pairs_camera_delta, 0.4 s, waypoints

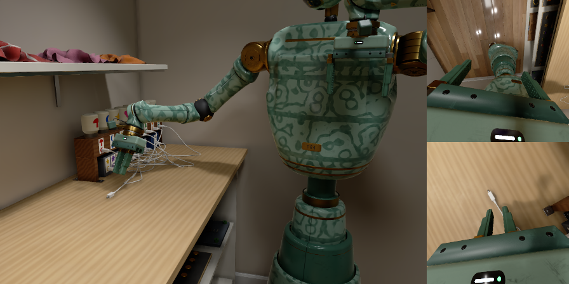R -314 96 1097, -28 94 -21, -83 -12 54, 21. L 338 -123 775, 0 97 22, -83 -13 54, 110. Base. Camera 412, 0 -97 -22

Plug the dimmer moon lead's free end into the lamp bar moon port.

R: position x=-17 y=+39 z=-41 rotation rx=+0.0 ry=-14.8 rz=-3.3 | L: position x=+0 y=+0 z=+0 rotation rx=+0.1 ry=+0.0 rz=+0.0 | base forward=+0 left=+0 turn_left=+0.0
